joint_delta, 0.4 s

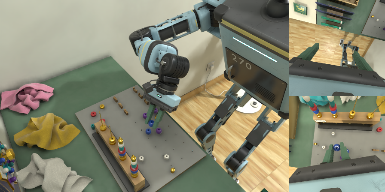R joints 95 26 -68 113 48 -94 -121, 535 -58 136, 49 14 -86, 29 -96 0, 21. L joints 24 128 29 119 134 -89 40, 356 325 352, 0 0 -100, 0 -100 0, 110. Torso joints 399. Base. Camera 821 311 743, -40 -57 -72, -82 57 0

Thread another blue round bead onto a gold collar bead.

R568471535348515477496490 B500500500
